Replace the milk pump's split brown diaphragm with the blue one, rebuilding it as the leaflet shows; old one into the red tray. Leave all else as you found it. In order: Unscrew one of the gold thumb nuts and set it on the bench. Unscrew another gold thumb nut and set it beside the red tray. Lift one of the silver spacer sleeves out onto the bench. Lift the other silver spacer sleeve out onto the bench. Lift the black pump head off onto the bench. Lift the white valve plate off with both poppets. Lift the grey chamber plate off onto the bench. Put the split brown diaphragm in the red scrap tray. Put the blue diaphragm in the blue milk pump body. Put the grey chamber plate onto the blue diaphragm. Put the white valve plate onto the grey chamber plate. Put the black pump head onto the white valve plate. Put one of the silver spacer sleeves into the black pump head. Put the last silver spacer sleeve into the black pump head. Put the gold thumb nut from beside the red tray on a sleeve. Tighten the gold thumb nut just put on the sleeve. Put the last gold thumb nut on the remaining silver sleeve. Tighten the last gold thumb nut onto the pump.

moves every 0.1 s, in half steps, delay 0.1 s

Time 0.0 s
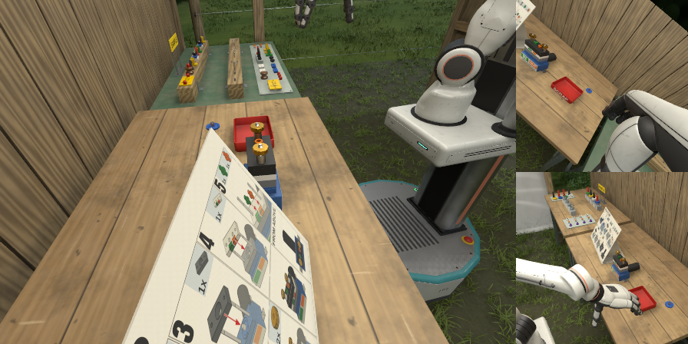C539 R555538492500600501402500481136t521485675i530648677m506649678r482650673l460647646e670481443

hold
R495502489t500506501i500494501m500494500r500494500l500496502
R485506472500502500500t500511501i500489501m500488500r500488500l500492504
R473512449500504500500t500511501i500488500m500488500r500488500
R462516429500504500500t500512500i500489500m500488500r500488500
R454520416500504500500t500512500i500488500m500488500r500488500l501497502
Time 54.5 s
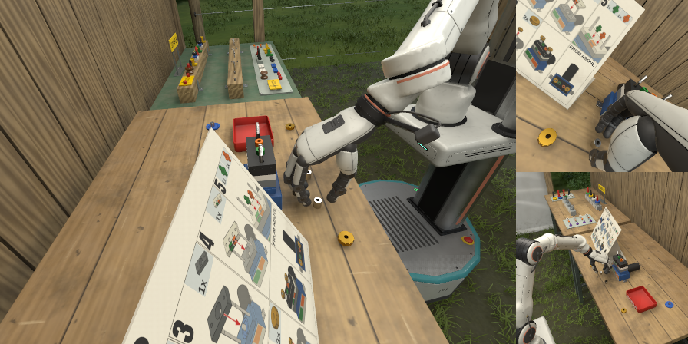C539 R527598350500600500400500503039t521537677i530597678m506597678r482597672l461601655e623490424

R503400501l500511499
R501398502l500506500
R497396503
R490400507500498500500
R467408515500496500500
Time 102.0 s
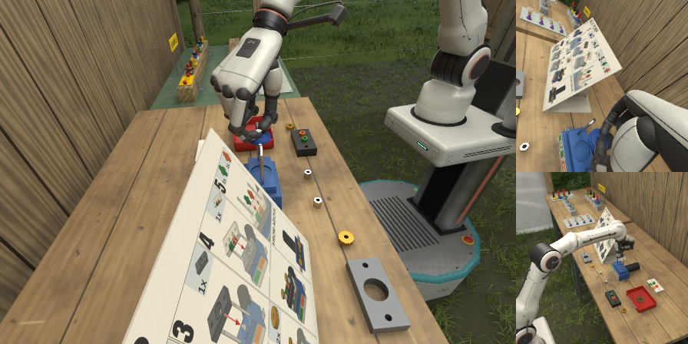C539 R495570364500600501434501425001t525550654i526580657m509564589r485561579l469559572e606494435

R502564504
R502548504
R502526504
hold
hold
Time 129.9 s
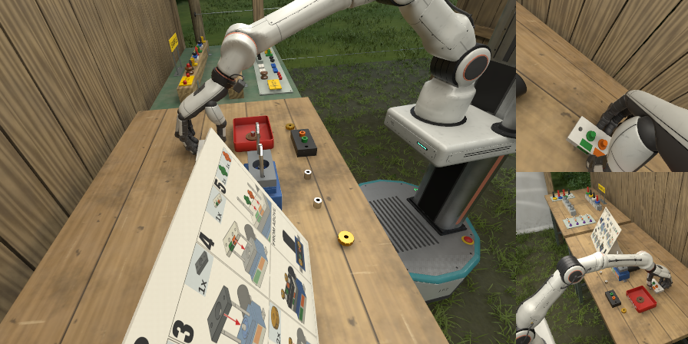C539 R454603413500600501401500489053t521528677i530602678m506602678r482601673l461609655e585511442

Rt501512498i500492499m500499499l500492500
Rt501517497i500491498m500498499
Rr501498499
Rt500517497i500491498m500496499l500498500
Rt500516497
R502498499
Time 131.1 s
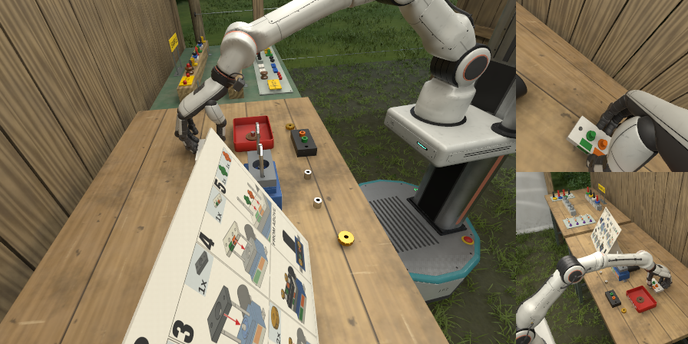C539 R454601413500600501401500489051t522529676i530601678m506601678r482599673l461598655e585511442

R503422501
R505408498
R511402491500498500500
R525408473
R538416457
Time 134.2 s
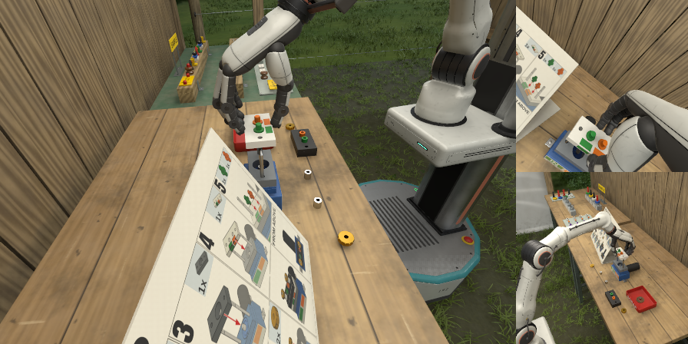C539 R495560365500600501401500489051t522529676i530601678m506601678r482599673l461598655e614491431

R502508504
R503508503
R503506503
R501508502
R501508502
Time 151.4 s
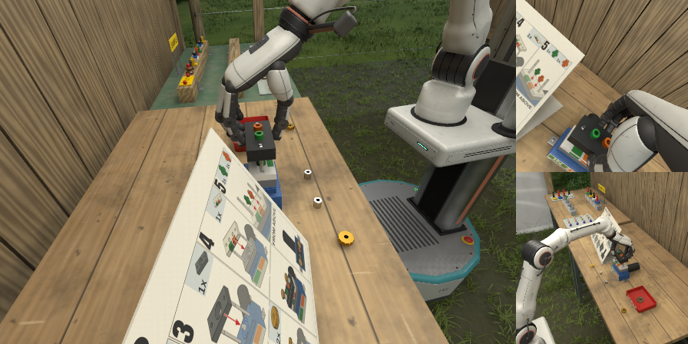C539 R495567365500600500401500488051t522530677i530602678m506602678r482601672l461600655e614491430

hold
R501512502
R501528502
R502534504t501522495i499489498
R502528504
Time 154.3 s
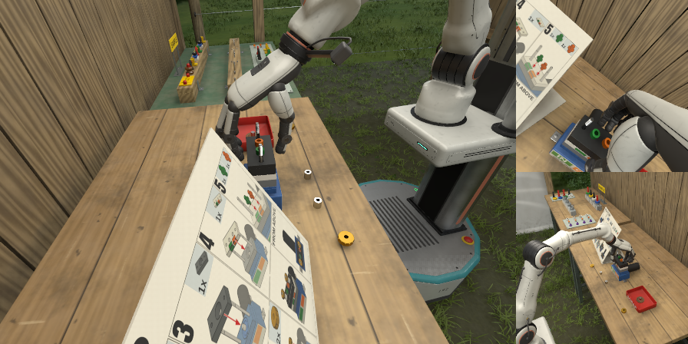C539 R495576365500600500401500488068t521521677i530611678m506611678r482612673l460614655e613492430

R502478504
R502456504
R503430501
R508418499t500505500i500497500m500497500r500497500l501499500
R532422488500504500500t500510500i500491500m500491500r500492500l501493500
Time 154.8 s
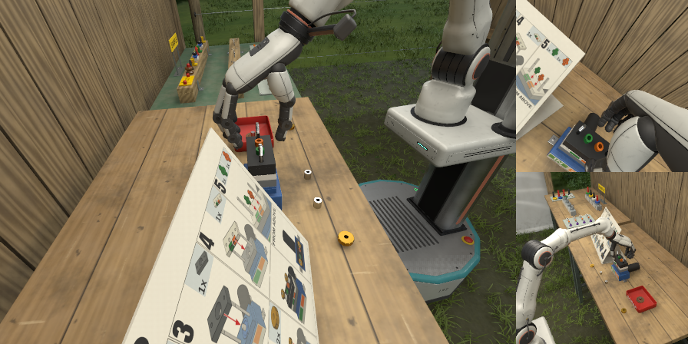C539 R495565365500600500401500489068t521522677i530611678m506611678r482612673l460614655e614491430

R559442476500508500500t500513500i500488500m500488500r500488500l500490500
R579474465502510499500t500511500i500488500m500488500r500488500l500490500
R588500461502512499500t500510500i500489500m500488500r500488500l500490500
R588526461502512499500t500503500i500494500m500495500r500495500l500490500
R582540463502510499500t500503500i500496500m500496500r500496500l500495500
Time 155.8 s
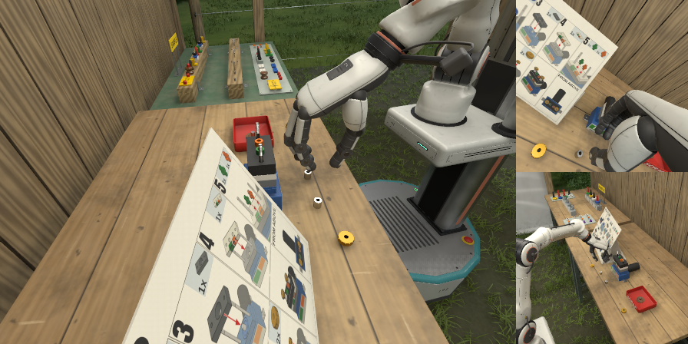C539 R526577350500600501400500503027t522542676i530590678m506591678r482592673l461595655e627487428

R502588504
R502564504
R502544504
R503520503
hold
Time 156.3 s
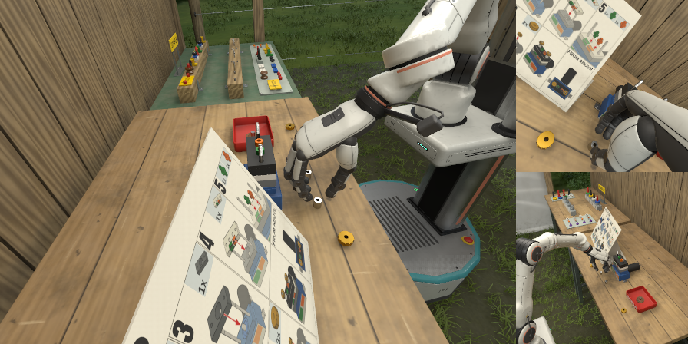C539 R526596350501600501400501503028t521542676i530591678m506591678r482592673l461595655e623490424

R501496502
hold
hold
hold
R503508503
R505520502t500502500i500499500m500498500r500497500l500497500
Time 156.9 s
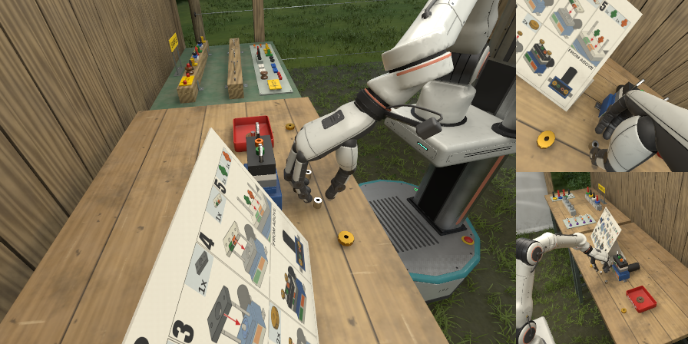C539 R526597350501600501400500503028t521542676i530591678m506591678r482592673l461595655e623490424

R505526502t500504500i500496500m500496500r500495500l500495500
R503522501m500496500r500495500l500495500
Rt500503500i500496500m500496500r500495500l500494500
R501502502t500503500i500496500m500496500r500495500l500494500
Rt500503500i500496500m500496500r500495500l500494500
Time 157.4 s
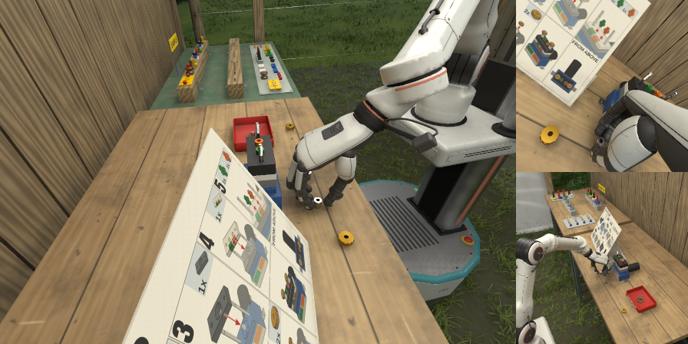C539 R527602350501600501400501503019t521546676i530587678m506586678r482586673l461587655e622491422

Rt500503500i500496500m500496500r500495500l500494500
Rt500503500i500496500m500496500r500495500l500494500
Rt500503500i500496500m500495500r500495500l501494500
R503498503t500504500i500496500m500495500r500495500
Rt500501500i499500500m500500499r500498500l500501500
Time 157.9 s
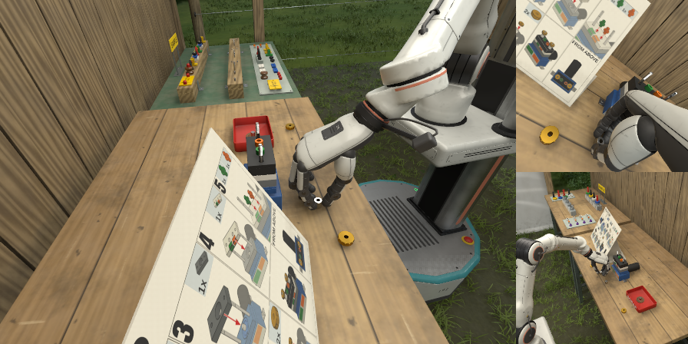C539 R527602350501600501400501503009t521550677i530581678m506580678r482577673l461578655e622491422

Rt500505498i500499499
Rt501509497i500497498m500500499l500502500
Rt501509497i500495498m500498499
Rm500497499
R501494502t500503499i499496499
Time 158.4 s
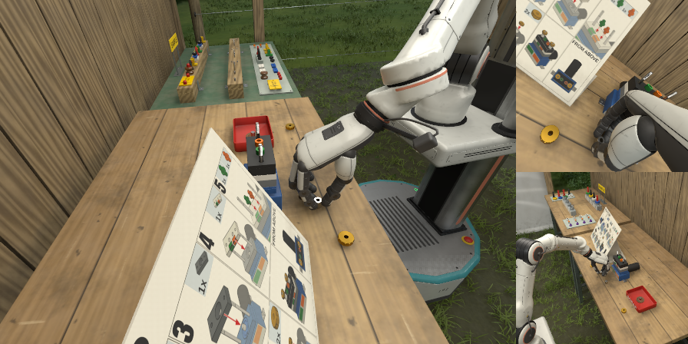C539 R527602350501600501400501503007t522553676i530581678m506581678r482576673l461579655e622491422

R501478502
R501456502
R501430502t500505499m500499500
R501412502
R499400503
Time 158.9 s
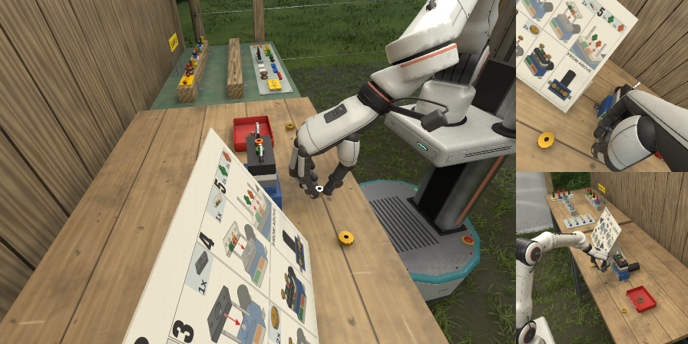C539 R527591350500600501400500503008t521551676i529581678m506581678r482576673l461579655e624489425

R494398505500500500500t501506498i500496499m500498499
R482406514t501507498m500497499
R471416524i500495498
R460430533t501508498i500494498r500499500l500499500
R452446539t500506499i500495499
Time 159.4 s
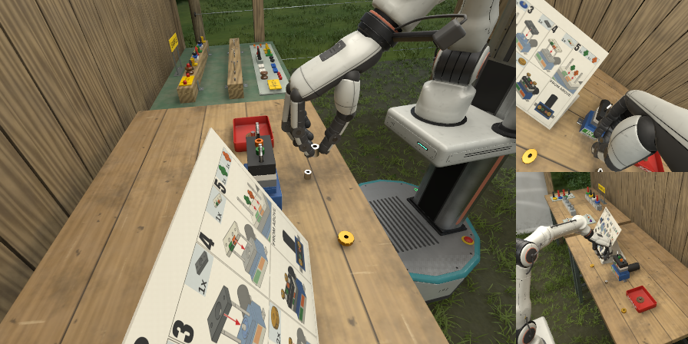C539 R522566353500600501400500503007t521552676i530581678m505580678r482576673l461579655e627486430

R445460544t500505499i500496499
R442468546
R440474547t501506498
R441474548t501507498
R441476548t501508498i499495499
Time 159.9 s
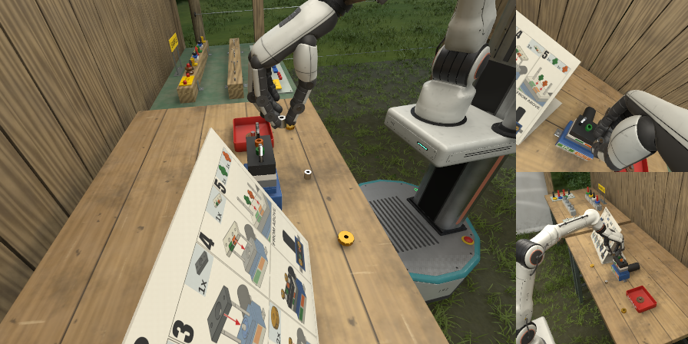C539 R506557365501600501400501503007t521552676i530580678m505580678r482575673l461579655e622487432

R444480547i499495498m501497499
R462502532t501508498i499494498m501496499l500499500
R481520517r500499500
R496518506499500503500
R502504504
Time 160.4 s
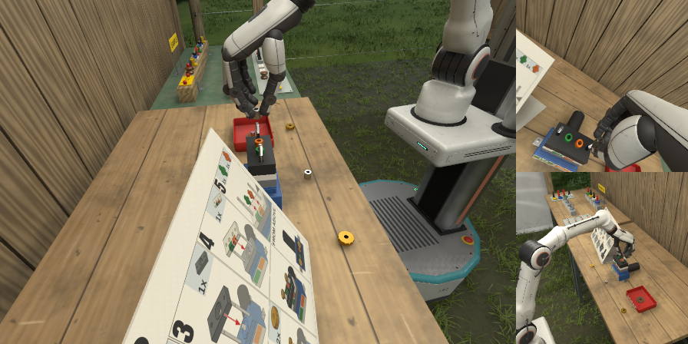C539 R495557374501600501400501503007t521552676i530580678m506580678r482575673l461578655e616490433

hold
hold
R501500502
R501504502
R501506502
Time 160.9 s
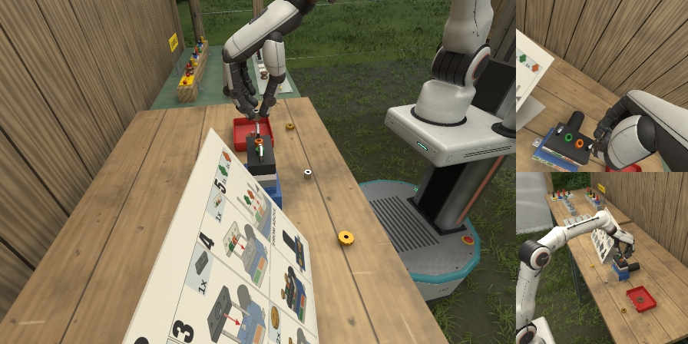C539 R495557374500600500400500503007t522552676i530580678m506580678r482574673l461578655e616489433

R502508504
R502508504
R502508504
R503508501
R503510501
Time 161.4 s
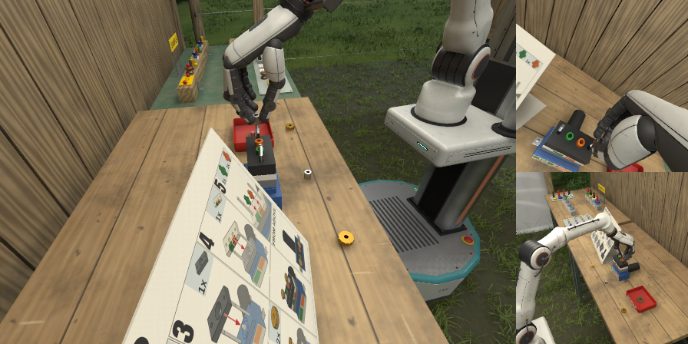C539 R495560374500600501400500503007t522552676i530580678m506580678r482574673l461578655e616490433

R501508502
R502508504
R502508504
R502508504
R502508504
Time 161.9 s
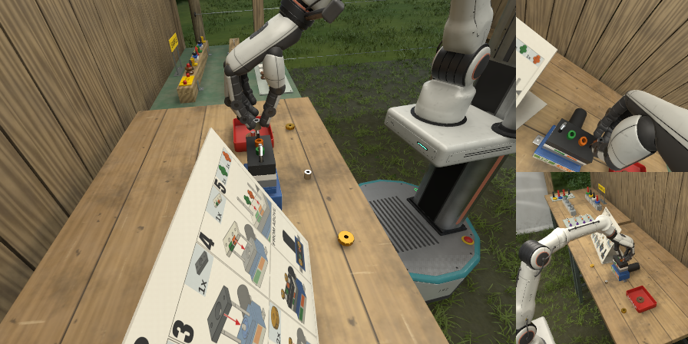C539 R495563374500600500400500503007t522552676i530580678m506580678r482574673l461578655e616490433

R502510504
R501508502
R499506503
R496504502
R500502500
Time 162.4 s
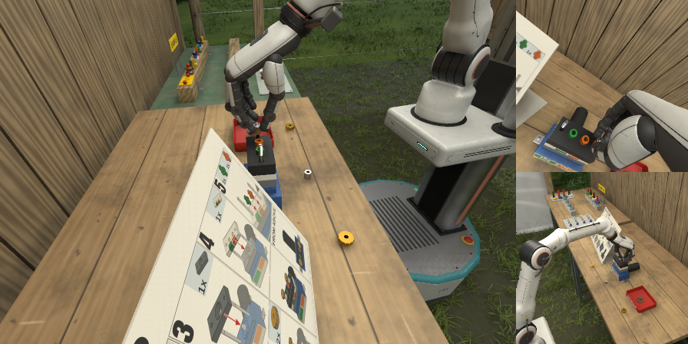C539 R495566374500600500400500503007t522552677i530580678m506579678r482574673l461578655e615490432

Rt499510497
R504498500
R507498501
R506498504
R505496506
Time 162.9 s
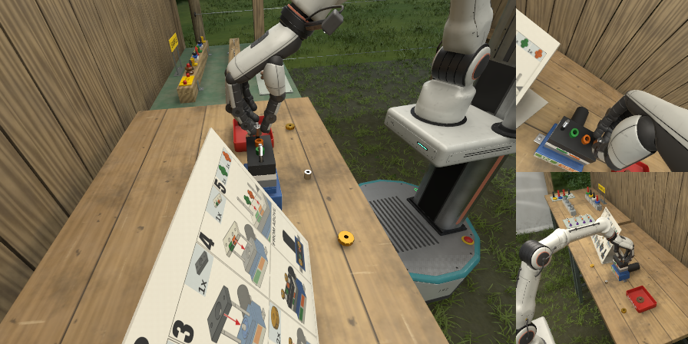C539 R495566373500600500400500503007t521552676i530580678m506580678r482574673l461578655e615490432

R503498507
R501498506
R498498505
hold
R499498503
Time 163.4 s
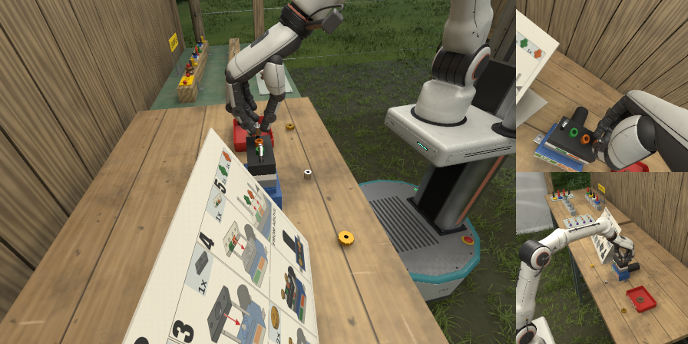C539 R495566374500600500400500503007t521552676i530580678m506580678r482574673l461578655e616490433

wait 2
R501500502t501509498m500496498
R501502502
R502506504
R504506505
R502506504
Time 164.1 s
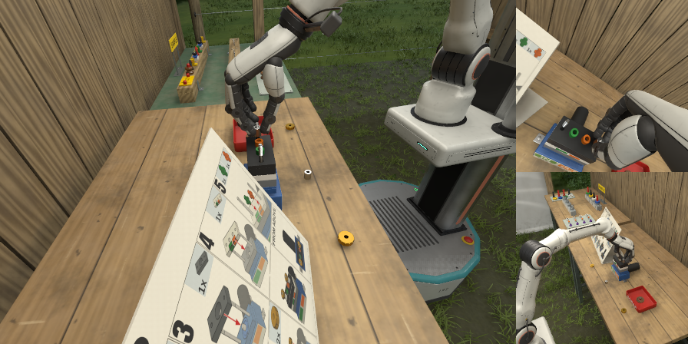C539 R495567374500600501400500503007t521552677i530580678m506580678r482574673l461578655e615490432

R502506504
R502506504
hold
hold
hold
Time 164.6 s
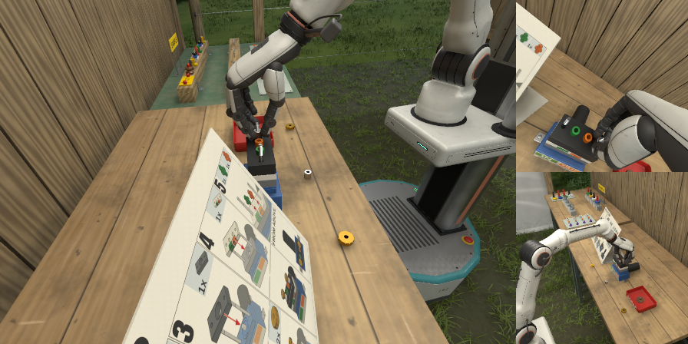C539 R495569374500600500400500503007t521552677i530580678m506580678r482574673l461578655e615490432

Rt500505498i500497499m500498499
Rt499500500i500499500m500499500
Rt500499500i500501500m500501500r500501500l500501500
Rt500498500i500502500m500502500r500502500l500502500
Rt500498500i500503500m500503500r500503500l500503500
Rt500497500i500503500m500503500r500504500l500504500
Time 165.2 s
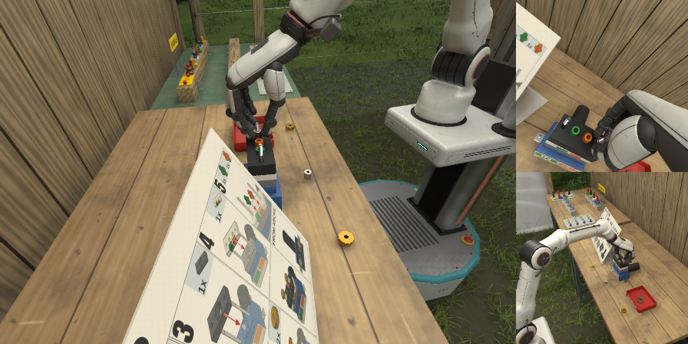C539 R495569374500600500400500503011t521549677i530582678m506581678r482576673l461579655e615490432

Rt500493500i500508500m500508500r500512500l500512500
Rr500512500l499513500
Rr500510500l500510500
Rt500499500i500501500
hold
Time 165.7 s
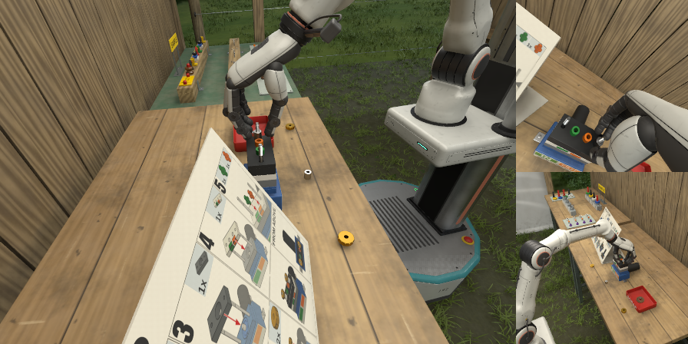C539 R495569374500600500400500503026t521543677i530590678m505590678r482590673l460593655e615490432

hold
hold
R501496502
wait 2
R503496503
hold
R501496502
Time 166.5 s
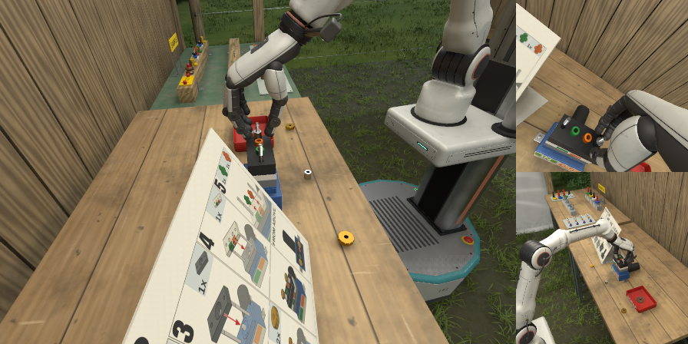C539 R495569374500600500400500503026t521542677i530590678m505590678r482591673l461594655e615490432

hold
hold
R502478504t500499500i500501500m500501500r500501500l500501500
R505456502
R521438504500496500500
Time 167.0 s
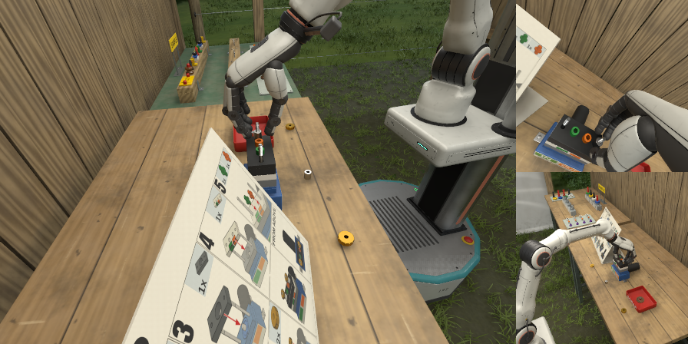C539 R495567374500600501400500503027t521542677i530590678m505590678r482591673l461594655e615490432

R543438503500492500500
R572454505500486500500
R595482506500480500500
R601508505499480498500
R592530505499482498500
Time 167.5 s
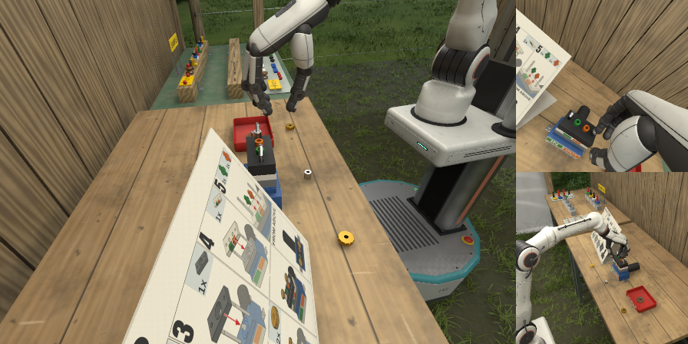C539 R510555374499600500400499493028t521542677i530591678m505591678r482592673l461595655e629483440

R566562506501488497500
R537588505501492497500
R517602503
R506604504
R501598502
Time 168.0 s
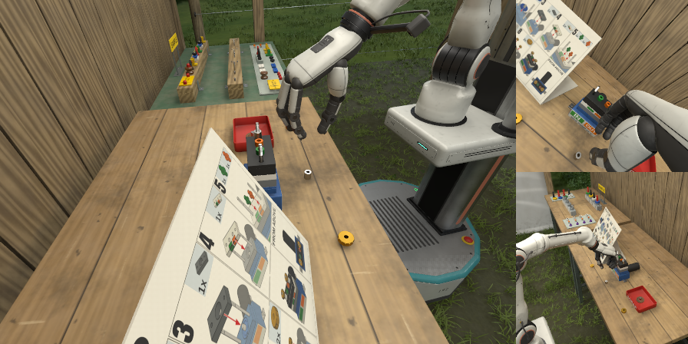C539 R525574375500600501402500482028t521542677i530591678m505591678r482592673l461595655e637480444

R501590502
R502570504
R502546504
R501520502
hold
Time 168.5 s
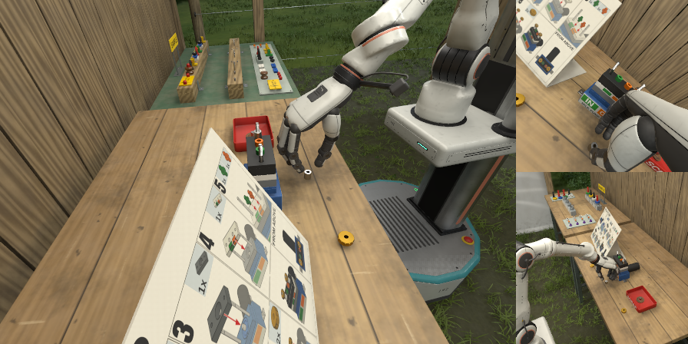C539 R525595375500600501402501482028t521542677i530591678m505591678r482592673l461595655e630483440

hold
hold
hold
R503510503
R504522505t500504500i500497500m500496500r500497500l500496500
R505526506t500506500i500494500m500494500r500495500l500494500
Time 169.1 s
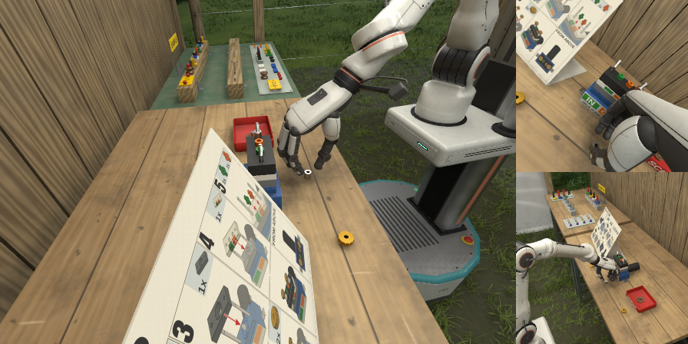C539 R525597375500600500402500482028t521542677i530591678m505591678r482592673l461595655e630483439

R504520505t500506500m500494500r500495500l500494500
R503512503t500506500i500494500m500494500r500495500l500494500
R502504504t500505500i500494500m500494500r500495500l500494500
Rt500505500i500494500m500494500r500495500l500494500
Rt500501499i500494499m500499499r500495500l501494500
